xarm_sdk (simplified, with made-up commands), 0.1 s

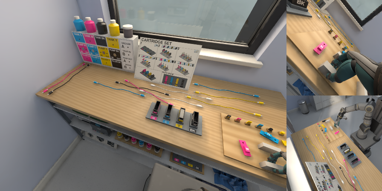R 304 -257 40, 0 0 -100, 100 5 0, 17, tips 12 22 105, 20 52 106, 6 52 106. Base. Camera 14 187 553, 65 25 -72, 36 -93 0
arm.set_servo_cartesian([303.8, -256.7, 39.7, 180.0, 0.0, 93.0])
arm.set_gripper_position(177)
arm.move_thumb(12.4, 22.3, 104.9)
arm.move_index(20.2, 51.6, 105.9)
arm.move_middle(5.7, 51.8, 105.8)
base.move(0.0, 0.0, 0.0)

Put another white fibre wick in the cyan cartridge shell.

arm.set_servo_cartesian([303.8, -256.7, 39.5, 180.0, 0.0, 93.0])
arm.set_gripper_position(0)
arm.move_thumb(14.4, 39.3, 99.8)
arm.move_index(19.2, 46.6, 103.9)
arm.move_middle(4.7, 44.8, 102.8)
